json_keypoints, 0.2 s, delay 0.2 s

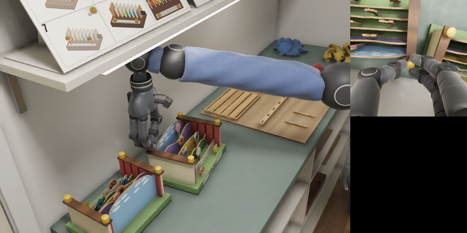R 935 -525 965, 0 0 -100, 61 79 0, 3, tips 0 -14 177, 15 12 178, -15 11 178. Base. Camera 984 385 1595, -12 -84 -52, -98 19 -7
{"arm": {"points": [935.0, -524.7, 1085.4, 927.7, -534.0, 965.4, 941.6, -516.0, 965.3], "thumb": [0.0, -13.8, 176.6], "index": [15.2, 12.1, 178.3], "middle": [-15.2, 10.7, 178.1]}, "base": [0.0, 0.0, 0.000]}

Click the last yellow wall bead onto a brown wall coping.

{"arm": {"points": [934.4, -525.2, 1079.0, 927.8, -533.4, 959.0, 940.1, -517.6, 959.0], "thumb": [0.0, -1.8, 171.3], "index": [15.2, 1.2, 173.6], "middle": [-15.2, 3.3, 175.0]}}
